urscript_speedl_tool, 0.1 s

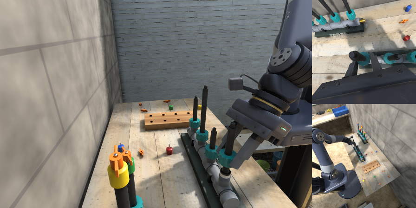R 151 262 309, -54 83 -16, -29 0 96, 37. Base. Camera 401, -1 39 92, 100 4 0

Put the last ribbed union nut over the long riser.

speedl(in_tool([-0.044, 0.006, 0.077, 0.00, 0.00, 0.00]), a=5)
rq_move(190)
set_base([0.000, 0.000, 0.00])
